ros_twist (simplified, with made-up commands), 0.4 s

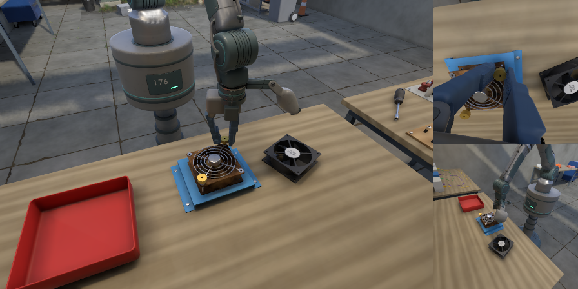R 611 73 81, 0 0 -100, 42 91 0, 22. Camera 1027 -149 503, -67 30 -68, 40 92 1

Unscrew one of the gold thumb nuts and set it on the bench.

twist: {linear: {x: -0.024, y: -0.001, z: 0.000}, angular: {x: 0.01, y: 0.00, z: 2.25}}
gripper: {position: 0.000}
